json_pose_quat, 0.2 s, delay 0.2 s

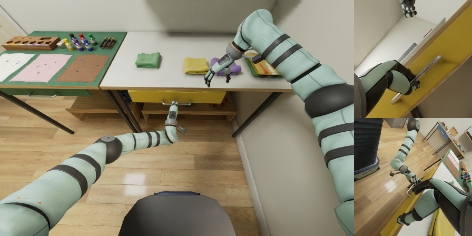R 628 -179 871, 0 -22 -98, -6 97 -22, 68, tips 13 -1 104, 18 79 105, 4 80 105. L 661 8 691, 93 -8 -35, -35 3 -94, 0, tips 12 -35 103, 17 -40 103, 4 -35 102. Base. Head 0 41. Camera 223 -1 1224, 53 0 -85, 0 -100 0
{"right": {"position": [0.628, -0.179, 0.871], "rotation": [0.003, 0.030, -0.994, 0.108], "gripper": 0.068, "thumb": [0.013, -0.001, 0.104], "index": [0.018, 0.079, 0.105], "middle": [0.004, 0.080, 0.105]}, "left": {"position": [0.661, 0.008, 0.691], "rotation": [0.385, -0.557, 0.604, -0.419], "gripper": 0.000, "thumb": [0.012, -0.035, 0.103], "index": [0.017, -0.040, 0.103], "middle": [0.004, -0.035, 0.102]}, "base": [0.000, 0.000, 0.000], "head": [0.001, 0.722]}

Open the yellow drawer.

{"right": {"position": [0.627, -0.179, 0.872], "rotation": [0.002, 0.030, -0.994, 0.109], "thumb": [0.013, 0.000, 0.105], "index": [0.017, 0.079, 0.106]}, "left": {"position": [0.648, 0.007, 0.693], "rotation": [0.388, -0.556, 0.603, -0.421], "thumb": [0.019, -0.071, 0.080], "index": [0.015, -0.019, 0.090], "middle": [0.005, -0.027, 0.097]}, "head": [0.000, 0.722]}
